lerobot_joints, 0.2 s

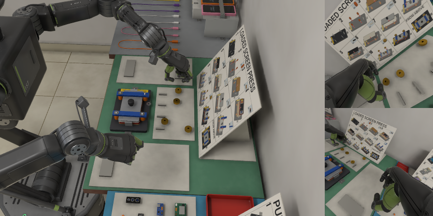R joints 125 77 -112 107 -75 58 -156, 466 -299 152, -8 33 -94, 98 20 -1, 22, tips 16 21 107, 17 73 108, 6 43 74, -10 40 66, -21 39 60. L joints 93 29 -91 83 62 -69 57, 620 112 58, 0 0 -100, -100 4 0, 16, tips 18 -25 107, 17 -68 108, 6 -43 74, -10 -40 66, -21 -39 59. Torso joints 300. Base. Camera 607 -860 934, -3 69 -73, 100 6 1
{"right_j1.pos": 125.0, "right_j2.pos": 76.6, "right_j3.pos": -112.4, "right_j4.pos": 107.3, "right_j5.pos": -74.6, "right_j6.pos": 58.3, "right_j7.pos": -155.7, "right_grip.pos": 23, "right_thumb_x.pos": 16.5, "right_thumb_y.pos": 21.1, "right_thumb_z.pos": 106.5, "right_index_x.pos": 16.7, "right_index_y.pos": 73.0, "right_index_z.pos": 107.9, "right_middle_x.pos": 5.9, "right_middle_y.pos": 43.3, "right_middle_z.pos": 74.0, "right_ring_x.pos": -9.9, "right_ring_y.pos": 40.4, "right_ring_z.pos": 66.4, "right_little_x.pos": -21.4, "right_little_y.pos": 39.3, "right_little_z.pos": 59.7, "left_j1.pos": 92.7, "left_j2.pos": 29.4, "left_j3.pos": -91.0, "left_j4.pos": 83.4, "left_j5.pos": 61.7, "left_j6.pos": -68.6, "left_j7.pos": 57.4, "left_grip.pos": 16, "left_thumb_x.pos": 17.5, "left_thumb_y.pos": -25.0, "left_thumb_z.pos": 106.6, "left_index_x.pos": 17.3, "left_index_y.pos": -67.8, "left_index_z.pos": 108.2, "left_middle_x.pos": 6.2, "left_middle_y.pos": -43.4, "left_middle_z.pos": 74.3, "left_ring_x.pos": -9.7, "left_ring_y.pos": -39.9, "left_ring_z.pos": 66.0, "left_little_x.pos": -21.5, "left_little_y.pos": -39.0, "left_little_z.pos": 59.3, "t1.pos": 299.5, "forward.pos": 0.0, "left.pos": 0.0, "turn_left.pos": 0.0}

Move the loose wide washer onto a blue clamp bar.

{"right_j1.pos": 125.4, "right_j2.pos": 76.4, "right_j3.pos": -112.2, "right_j4.pos": 107.0, "right_j5.pos": -74.3, "right_j6.pos": 58.9, "right_j7.pos": -155.6, "right_grip.pos": 23, "right_thumb_x.pos": 16.4, "right_thumb_y.pos": 21.0, "right_thumb_z.pos": 106.4, "right_index_x.pos": 16.6, "right_index_y.pos": 73.0, "right_index_z.pos": 107.8, "right_middle_x.pos": 5.8, "right_middle_y.pos": 43.7, "right_middle_z.pos": 74.2, "right_ring_x.pos": -9.9, "right_ring_y.pos": 40.4, "right_ring_z.pos": 66.4, "right_little_x.pos": -21.2, "right_little_y.pos": 39.3, "right_little_z.pos": 59.8, "left_j1.pos": 94.1, "left_j2.pos": 31.4, "left_j3.pos": -91.2, "left_j4.pos": 85.2, "left_j5.pos": 67.7, "left_j6.pos": -63.7, "left_j7.pos": 45.8, "left_grip.pos": 16, "left_thumb_x.pos": 16.5, "left_thumb_y.pos": -25.0, "left_thumb_z.pos": 105.6, "left_index_x.pos": 17.3, "left_index_y.pos": -64.8, "left_index_z.pos": 106.2, "left_middle_x.pos": 6.2, "left_middle_y.pos": -43.4, "left_middle_z.pos": 72.3, "left_ring_x.pos": -9.8, "left_ring_y.pos": -39.9, "left_ring_z.pos": 65.0, "left_little_x.pos": -21.5, "left_little_y.pos": -39.0, "left_little_z.pos": 58.3, "t1.pos": 295.2, "forward.pos": 0.0, "left.pos": 0.0, "turn_left.pos": 0.0}
